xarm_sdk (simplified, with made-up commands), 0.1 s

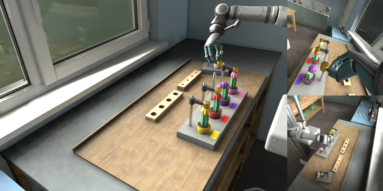R 451 -49 215, -36 17 -92, 41 91 0, 7, tips 13 29 104, 20 48 105, 6 48 105. Base. Camera 149 877 615, 51 -69 -52, -82 -57 -5
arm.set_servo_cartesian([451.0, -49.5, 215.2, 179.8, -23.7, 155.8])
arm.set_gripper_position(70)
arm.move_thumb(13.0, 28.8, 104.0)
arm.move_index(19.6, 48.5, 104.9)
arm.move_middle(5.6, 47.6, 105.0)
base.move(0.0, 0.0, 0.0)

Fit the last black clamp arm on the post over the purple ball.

arm.set_servo_cartesian([428.1, -31.4, 216.4, 180.0, -24.2, 167.9])
arm.set_gripper_position(0)
arm.move_thumb(15.0, 47.9, 96.4)
arm.move_index(18.1, 39.8, 101.4)
arm.move_middle(4.7, 38.0, 100.1)
base.move(0.0, -0.1, 0.0)
